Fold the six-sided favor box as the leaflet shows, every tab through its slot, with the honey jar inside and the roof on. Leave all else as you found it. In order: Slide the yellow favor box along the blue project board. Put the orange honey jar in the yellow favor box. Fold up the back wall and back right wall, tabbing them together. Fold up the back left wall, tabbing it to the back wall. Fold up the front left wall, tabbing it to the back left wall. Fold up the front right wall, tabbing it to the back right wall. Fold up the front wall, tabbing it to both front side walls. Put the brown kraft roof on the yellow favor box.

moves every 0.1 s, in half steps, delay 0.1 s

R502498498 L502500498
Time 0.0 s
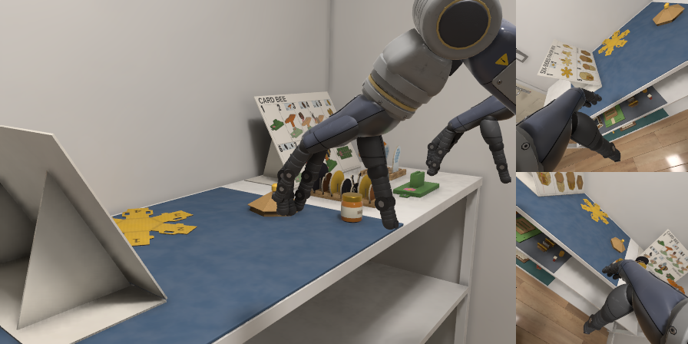C511 R591540453500600500418500557096t515488623i521606624m504606625r487607622l472604602e674532460 L524537383500600500582500443096t515512623i521394624m504394625r487393622l472396602e603531376

Lm500502500
Li498500500m500519499r500511501l500502501
L499498496i496500500m500544485r500542494l502524507
Li495500500m501556462r502564467l506554496
Lm502542456r503552448l507562468
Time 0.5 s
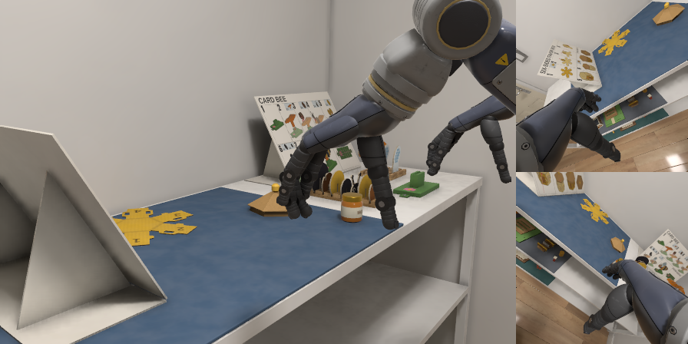C511 R591540453500600500418500557096t515488623i521606624m504606625r487607622l472604602e674532460 L524537383500600499582500443081t515512623i517394624m504438610r488436614l474422609e603531376

Li498500500m502519468r502524453l504539454
Lm501504487l502512463
Lm501501494r500500493l500499483
Lm500500495r500500498
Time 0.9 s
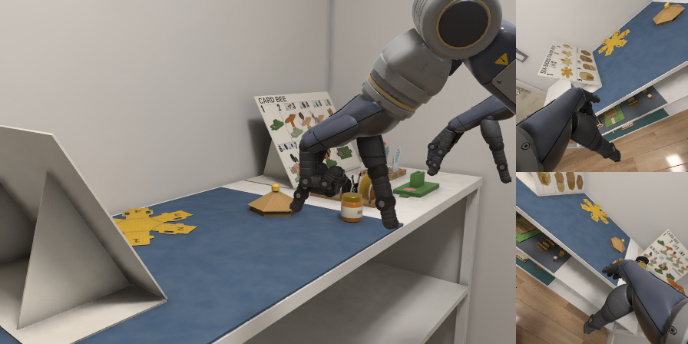C511 R591540453500600500418500557096t515488623i521606624m504606625r487607622l472604602e674532460 L524537383500600499582500443072t515512623i516395624m506456578r490460568l478461562e603531376

Rm500498500 Lr500500498
Ri498500500m500481499r500489501l500498501 Ll501500499
Ri496500500m500456485r500458494l502476507
Ri495500500m502444462r502436467l506446496
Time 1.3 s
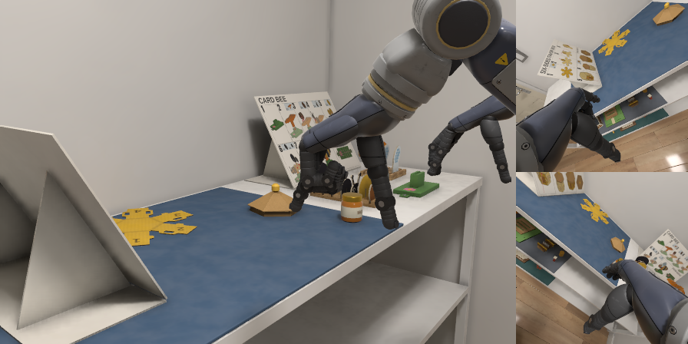C511 R591540453500600500418500557092t515488623i519606624m504585623r487591622l472598605e674532460 L524537383500600499582500443072t515512623i516395624m506456574r490460566l479461560e603531376

Rm502458456r503448447l507438468
Ri498500500m502481468r502475456l504461454
Rl502488462
Rm500499494l500500484
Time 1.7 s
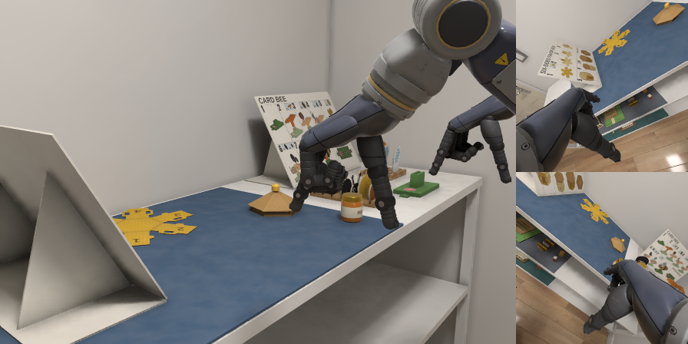C511 R591540453500600500418500557071t515488623i516605624m506543579r490539571l478538565e674532460 L524537383500600499582500443072t515512623i516394624m506456574r490460566l479461560e603531376

Rm500500495r500501495l501500495
B503501498
B510502492
Rl500501499 B521504483
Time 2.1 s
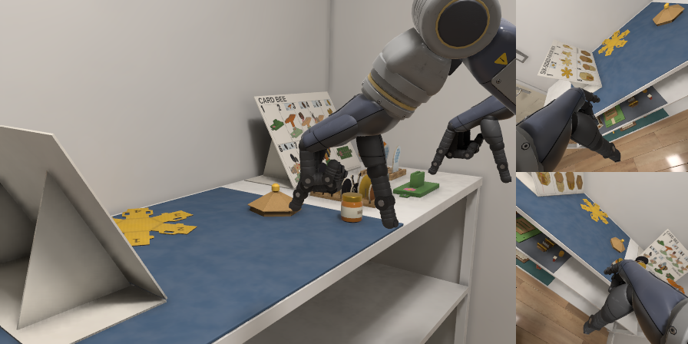C511 R591540453500600500418500557071t515488623i516605624m506543574r490540567l479538560e673532460 L523536384500600500582500443072t515512623i516395624m506456574r490460566l479461560e602531376

B531506475
B540508469
R494502499 B546509464
B551509460
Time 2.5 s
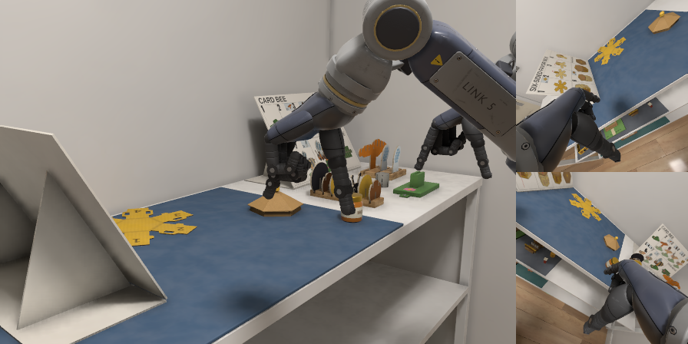C511 R585540465500600500424500565071t515488623i516605624m506543574r490540566l479539560e668532465 L511537403500600500576500435072t515512623i516395624m506456574r490460566l479461560e589531388

B554509457
B556510456
B554510457
B551509460
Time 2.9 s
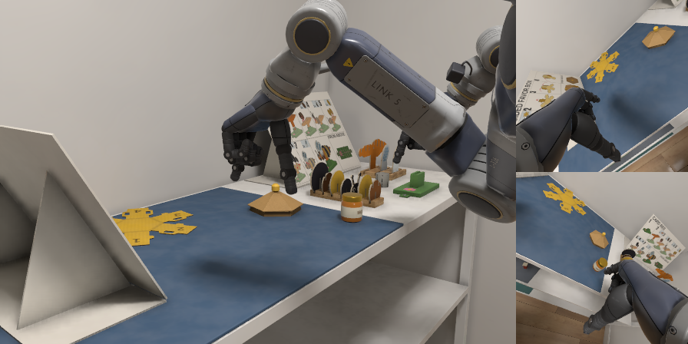C511 R579541483500600500433500574071t515488623i516605624m506543574r490540566l479539560e662532471 L498537431500600499567500426072t515512623i516394624m506456574r490460566l479461560e574531405

B545508464
B538507469
B530505476
B520504484
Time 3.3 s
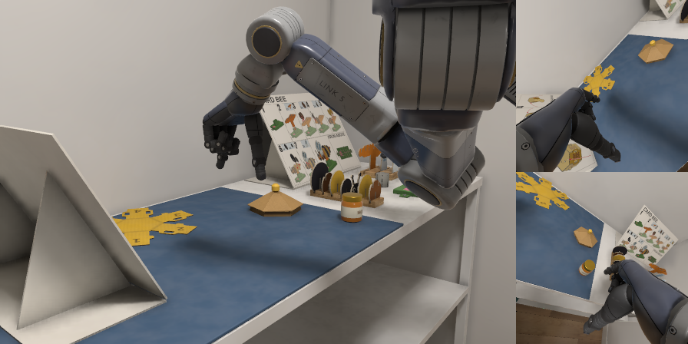C511 R577541496500600500440500580071t515488623i516605624m506543574r490540566l479539560e659532476 L491537452500600499560499420072t515512623i516394624m506456574r490460566l479461560e564531419

B509502492
hold
hold
hold
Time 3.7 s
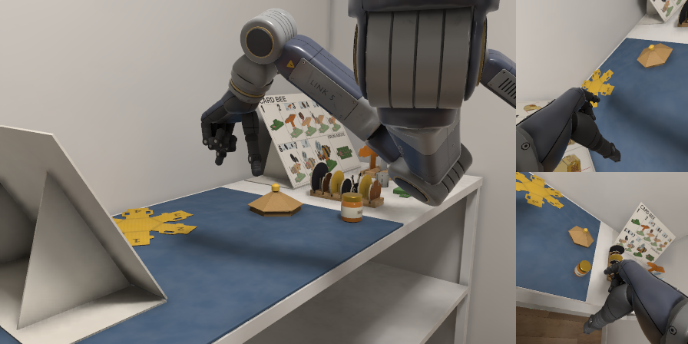C511 R577540497500600500441500581071t515488623i516605624m506543574r490540566l479539560e658533477 L491536454500600499559500419072t515512623i516394624m506456574r490460566l479461560e563531421

hold
hold
hold
hold
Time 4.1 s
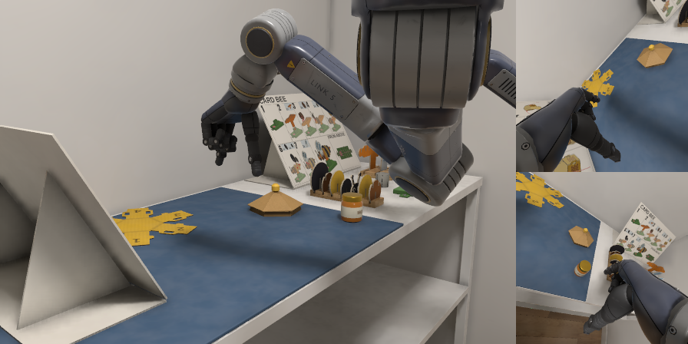C511 R577541498500600500441501581071t515488623i516605624m506543574r490540566l479539560e658532477 L491537454500600499559499419072t515512623i516394624m506456574r490460566l479461560e563531421

hold
hold
L498498502
L496492511502500502500
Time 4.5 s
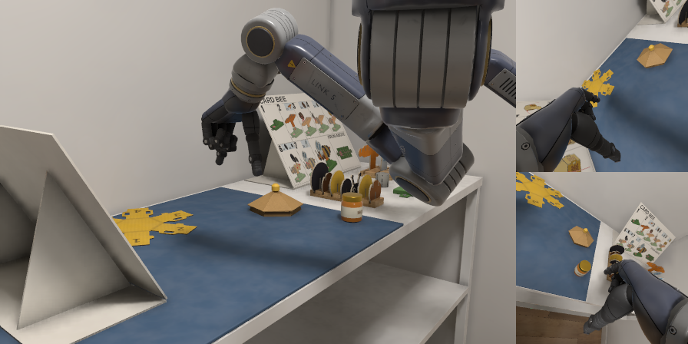C511 R577540497500600500441500581071t515488623i516605624m506543574r490540566l479539560e658532477 L491537455500600499559500419072t515512623i516394624m506456574r490460566l479461560e563531421

L496484519505500503500e488502502
L496478529509500502500e480506504
L496472540509500502500e477506507
L498466549511502504500e473504508
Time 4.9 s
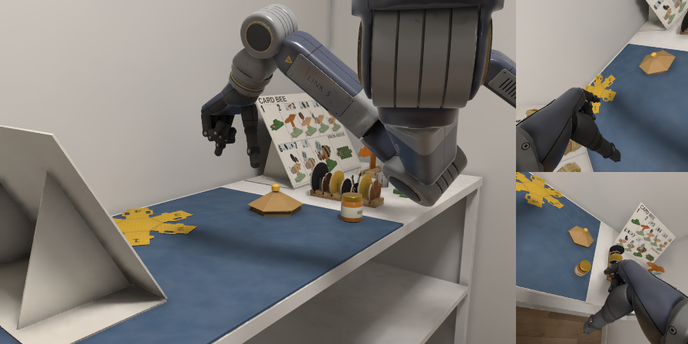C511 R577541497500600500441500581071t515488623i516605624m506543574r490540566l479539560e658532477 L490533460498600504559504419072t515512623i516394624m506456574r490460566l479461560e561532422

L499464555511502504500e469504506
L503462563511502504500e465506507
L508462568511502504500e458506506
L510464569511502504500e454508505
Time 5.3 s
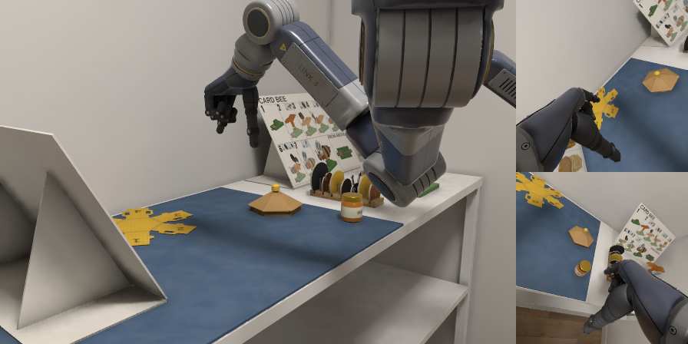C511 R577541497500600500441500581071t515488623i516605624m506543574r490540566l479539560e658532477 L490524476495599512557512419072t515512623i516394624m506456574r490460566l479461560e552533424

L514472571511502502500e452508504
L517482572e447508503
L518496570e443506501
L518510566500498498500e440506498
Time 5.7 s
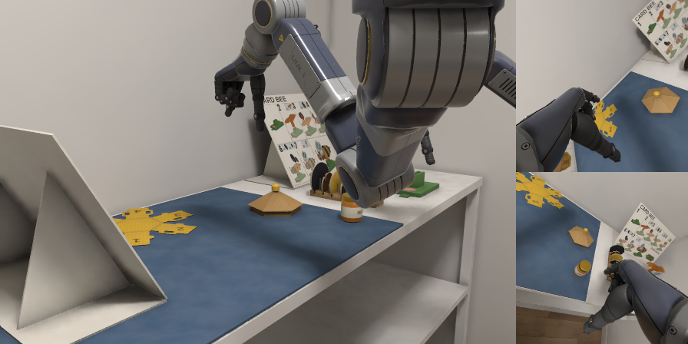C511 R577541497500600500441500581071t515488623i516605624m506543574r490540566l479539560e658532477 L494520493494599515556516419072t515512623i516394624m506456574r490460566l479461560e540534425

L516528560497496496500e440508494
L510548551493494495500e437506492
L502568540489490494500e436506488
L491580528486484493500e436504485
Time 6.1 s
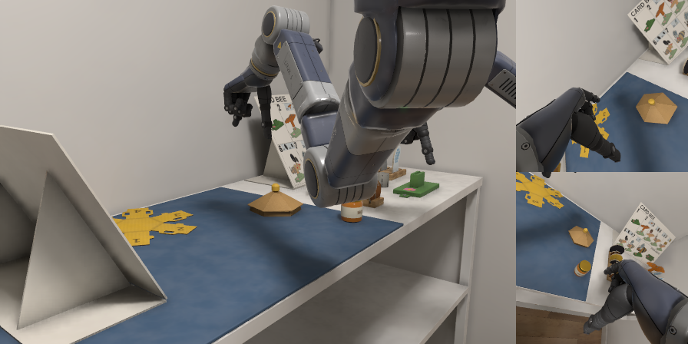C511 R577541497500600500441500581071t515488623i516605624m506543574r490540566l479539560e658532477 L496530505496600509561509421072t515512623i516394624m506456574r490460566l479461560e527535424

L478576515488478492500e434498485
L464552505494470491500e430488488
L450530496500464490500e428478488
L440524486500462492500e428474486
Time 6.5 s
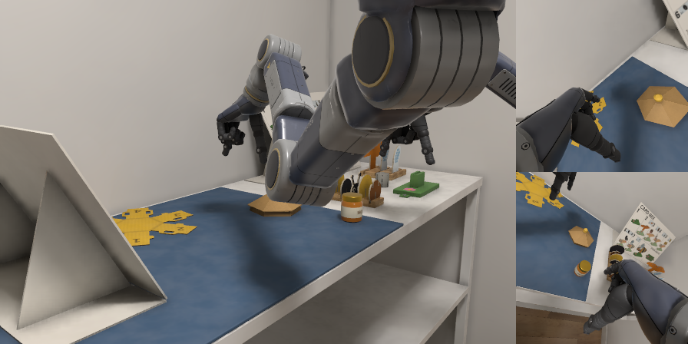C511 R577541497500600500441500581071t515488623i516605624m506543574r490540566l479539560e658532477 L489543507501600502577500436072t515512623i516394624m506456574r490460566l479461560e512532421

L432528477498460492500e431472481
L426532468497458495500e437472480
L421534461497456496500e440472478
L415534454498454498500e444474475
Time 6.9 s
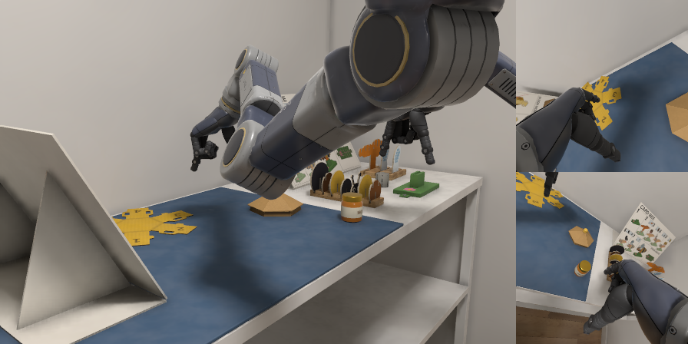C511 R577541497500600500441500581071t515488623i516605624m506543574r490540566l479539560e658532477 L474550501505600501593496463072t515512623i516394624m506456574r490460566l479461560e498527416

L414532448498456500500e448474474
L417530443498458500500e454476473
L423526442498460502500e460476475
L429522443496464503500e467478478
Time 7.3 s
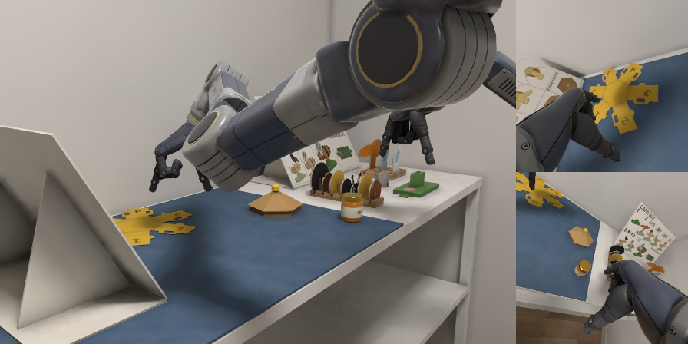C511 R577540497500600500441500581071t515488623i516605624m506543574r490540566l479539560e658532477 L456557489504600501600496495072t515512623i516394624m506456574r490460566l479461560e487522410

L436518446496468503500e472478481
L445514450499472504500e476484482
L457510458499476504500e483486487
L469508468498482502500e490490492
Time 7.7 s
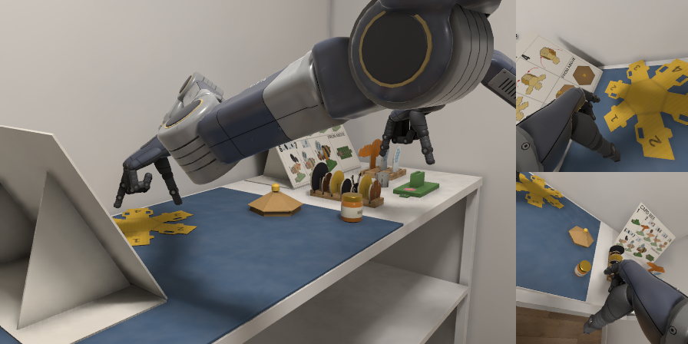C511 R577540497500600500441500581071t515488623i516605624m506543574r490540566l479539560e658532477 L443561479501600500599499517072t515512623i516394624m506456574r490460566l479461560e482518405

L479504478500490502500e493496495
L492502489500496502500
L497500495500498500500
L502498498
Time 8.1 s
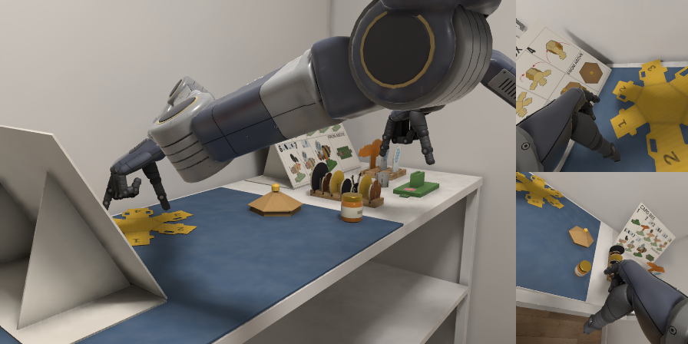C511 R577540497500600500441500581071t515488623i516605624m506543574r490540566l479539560e658533477 L440562476500600500598500522072t515512623i516394624m506456574r490460566l479461560e481518404

hold
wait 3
L501498496
hold
hold
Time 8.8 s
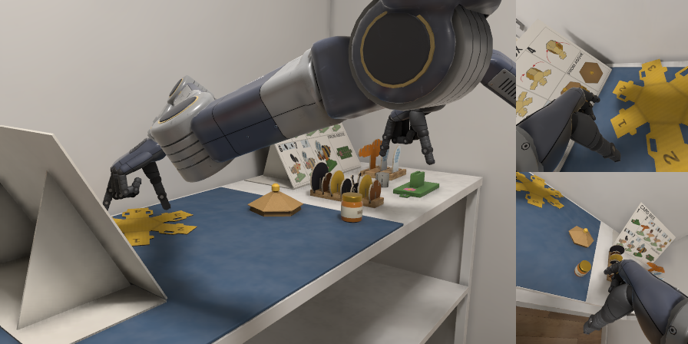C511 R577541497500600500441500581071t515488623i516605624m506543574r490540566l479539560e658532477 L440562476500600500598500522072t515512623i516394624m506456574r490460566l479461560e481518404

hold
L502500498t500493502i500507502
L502504498t500488501i500511501
L499512496t500489501i500512501
L499518496t500490499i500512495
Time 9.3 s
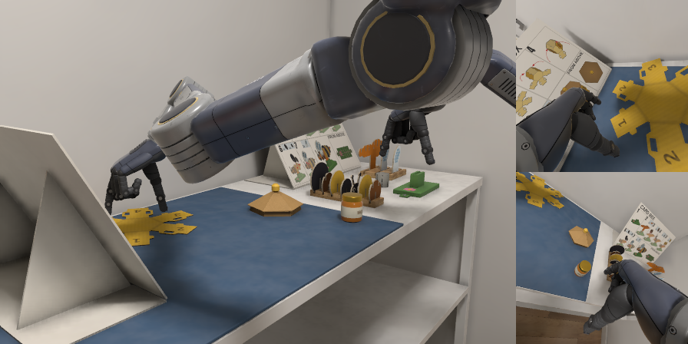C511 R577540497500600500441500581071t515488623i516605624m506543574r490540566l479539560e658532477 L440563476500600500598500522058t515503625i516404626m506456574r490460566l479461560e481518404

L500522498t500491495i500512488
L502528498t500489488i500506492
L501536496t500494492i500504492
L502540498t499498494i499502495
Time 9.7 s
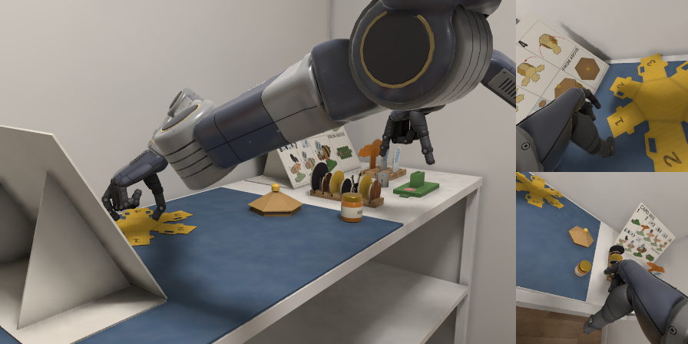C511 R577541497500600500441500581071t515488623i516605624m506543574r490540566l479539560e658533477 L440570476500600500598500522038t516489615i516417615m506456574r490460566l479461560e482521404

L502536498t500498498i500502499
L502530498t500492497i500507499m500500498r500499498l500500498
L500526498t500498499i500502500m501500500r500499500l500500499
L500526498t500495500i500506498m500500498r500500499l500500499
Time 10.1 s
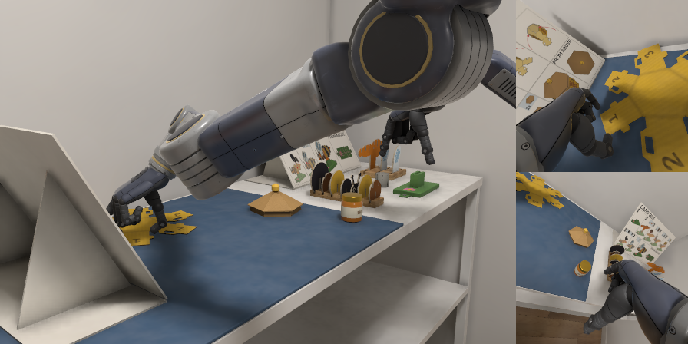C511 R577540497500600500441500581071t515488623i516605624m506543574r490540566l479539560e658532477 L440577476500600500598500522030t515485613i515423613m506456573r490459565l479461559e484524404

L502526498t500492499i501508497m500500497r500500497l500500497
L502522498t501491499r500500497l501500497
Lt500505497i499494500m500500502r500500502l500500502
L499506494t501508498i499490501r500500502l500500502
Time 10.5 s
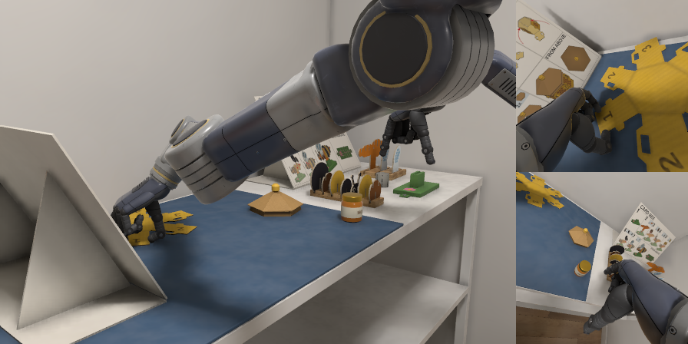C511 R578540497500600500441500581071t515488623i516605624m506543574r490540566l479539560e658532477 L441581476500600500598500522023t515480611i516428610m506456571r490460563l479461557e485525405

L497506496t500510498r500500502
Lt500504499i499492501r500500501l500500501
L499504496500500500500t499500500i499492502
Lt500498500i499492502
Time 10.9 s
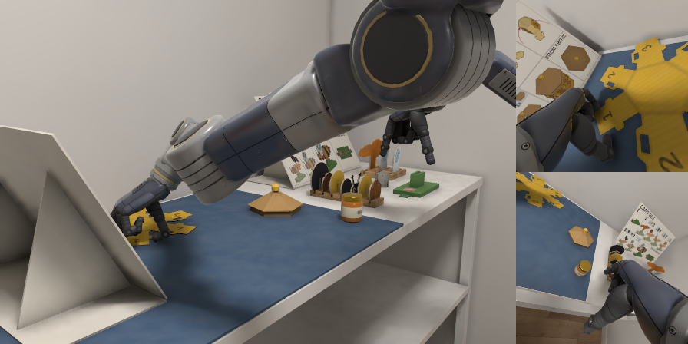C511 R577541497500600500441500581071t515488623i516605624m506543574r490540566l479539560e658533477 L440581476499600500598500522034t515488610i516422609m506456574r490460566l478461559e485526404

Li499493503
L497500495
L497470495t500500501i499498502e489484496
L496448493
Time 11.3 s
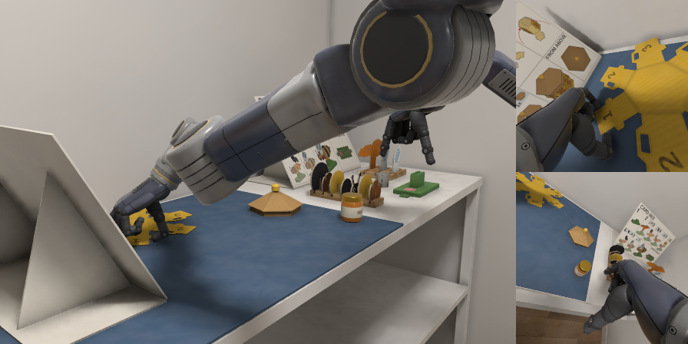C511 R577541497500600500441500581071t515488623i516605624m506543574r490540566l479539560e658533477 L440579476500600500598500522036t515487610i515416612m506456574r490460566l478461560e484525404

L498474492i500502499
L501520494i501503499
L499536496
L500530500
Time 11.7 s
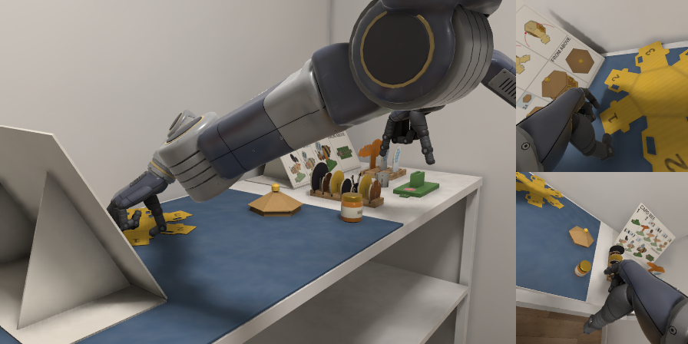C511 R577540497500600500441500581071t515488623i516605624m506543574r490540566l479539560e658532477 L440579475500600500598500522035t515487611i515418612m506456574r490460566l478461560e483525403

L502516500
L502506498
Li500501500
hold
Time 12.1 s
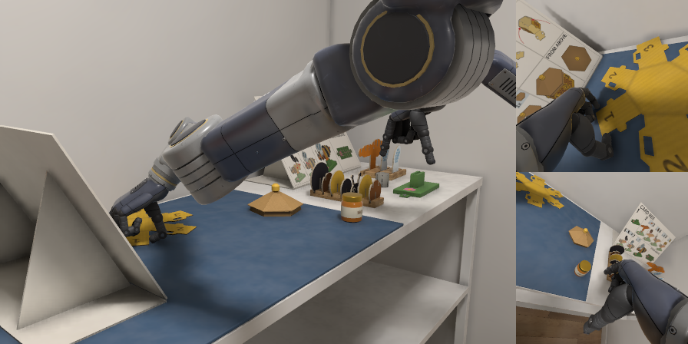C511 R577540497500600500441500581071t515488623i516605624m506543574r490540566l479539560e658532477 L440581475500600500598500522034t515487610i515418611m506456574r490460566l478461560e484525404

Lt502497496i501505496
Lt502496496i501506496
Lt501496497
Lt500496499i500504499
hold
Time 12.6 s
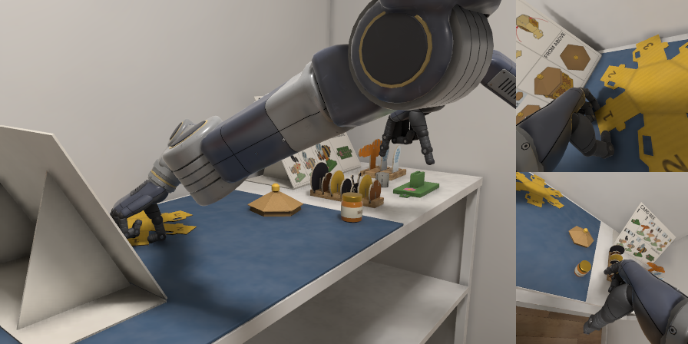C511 R577541497500600500441500581071t515488623i516605624m506543574r490540566l479539560e658533477 L440582475500600500598500522029t516483607i516423607m506456574r490460566l478461560e484526404

Lt500493499i501507498m500500497r500500497l501500497
Lt501490498i502511497
Lm500500497r500500497
Lm500500497r500500497l501499497
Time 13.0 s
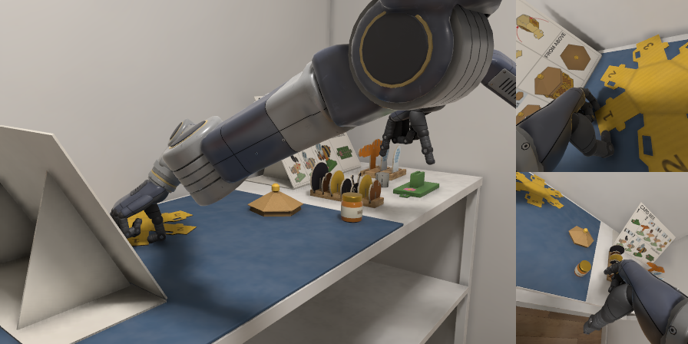C511 R577540497500600500441500581071t515488623i516605624m506543574r490540566l479539560e658532477 L440582475500600500598500522028t516483607i516423608m506456571r490460563l479461557e484526404

Lt500489497m500500497
L504498497m500500497r500500497
L518496490m500500497r500500497l500500498
L537492480
